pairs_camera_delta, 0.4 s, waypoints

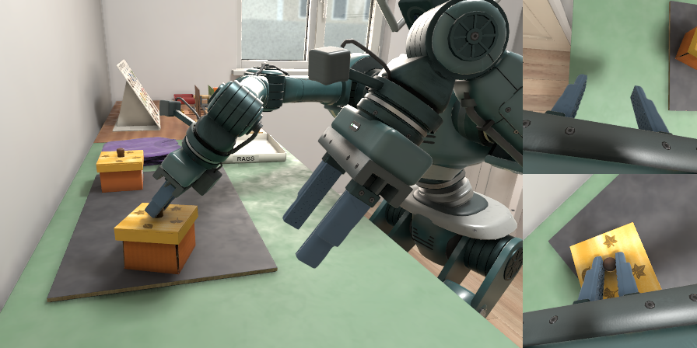R -164 50 600, -62 67 42, 28 -31 91, 17. L 41 55 358, -57 79 23, -11 -35 93, 60. Base. Camera 1160, 3 -94 -34

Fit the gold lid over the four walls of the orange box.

R: position x=+0 y=+7 z=+3 rotation rx=+1.4 ry=-0.2 rz=+0.8 grip=-2 | L: position x=+0 y=+0 z=+0 | base forward=+0 left=+0 turn_left=+0.0
